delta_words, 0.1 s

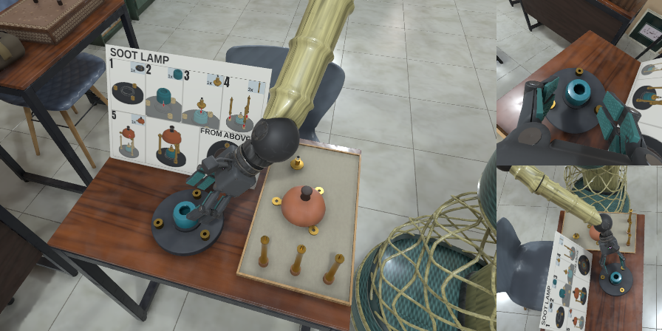R -114 573 368, -68 72 -9, -13 0 99, 78. Camera 671, -1 78 63, 100 1 0

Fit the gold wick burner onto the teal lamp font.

R right 51 up 7 away 10 cw 1
